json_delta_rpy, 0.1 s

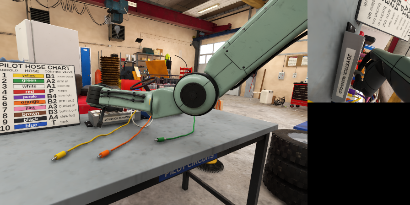R 822 31 921, 20 -90 -38, 98 20 6, 4, tips 22 39 129, 25 69 131, 9 54 75, -14 51 68. Camera 133 435 1100, 71 -68 -18, -69 -73 4

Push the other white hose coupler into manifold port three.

{"arm": {"grip": 0.04, "thumb": {"thumb_x": -0.3, "thumb_y": -1.5, "thumb_z": -0.4}, "index": {"index_x": -0.3, "index_y": 1.1, "index_z": -0.4}}}
